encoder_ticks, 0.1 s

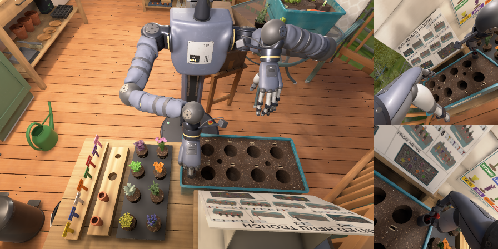R joints 77 17 -64 80 41 -90 56, 664 -60 1019, 0 -1 -100, 100 -7 0, 4, tips 14 34 124, 23 49 125, 6 58 126, -10 43 56, -22 42 51. L joints 111 48 -75 116 82 -98 66, 485 169 1191, 0 0 -100, -100 0 0, 96, tips 15 12 123, 21 -106 124, 4 -106 125, -13 -107 122, -28 -104 102. Torso joints 679. Base. Camera 945 -121 1699, -57 5 -82, 4 100 4
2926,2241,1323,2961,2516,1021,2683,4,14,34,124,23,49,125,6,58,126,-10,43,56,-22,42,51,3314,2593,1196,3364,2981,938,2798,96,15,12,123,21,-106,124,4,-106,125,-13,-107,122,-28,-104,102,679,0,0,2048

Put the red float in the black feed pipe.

2908,2244,1317,2966,2504,1035,2690,0,13,45,120,23,48,124,6,48,121,-11,42,56,-22,42,50,3314,2593,1196,3365,2981,938,2798,96,15,12,123,21,-106,124,4,-106,125,-13,-107,122,-28,-104,102,679,0,0,2048
